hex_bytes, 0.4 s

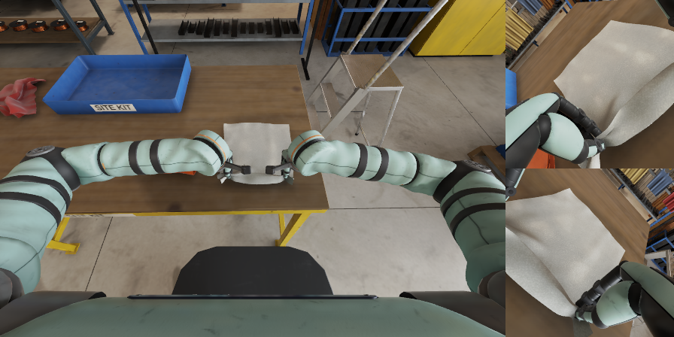R 97 505 287, -3 98 -19, -1 18 98, 0, tips 12 32 105, 18 40 105, 4 40 105. L -72 505 287, 4 98 -19, -1 -19 -98, 1, tips 13 -31 104, 17 -44 105, 3 -46 105. Base. Head 0 55. Camera 556, 0 86 52, 100 0 0

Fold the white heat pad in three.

8018E273F99F802805FFF80080080080080080080080080080773773D6717F97F2FEB800800800800800800800800800800800800800800
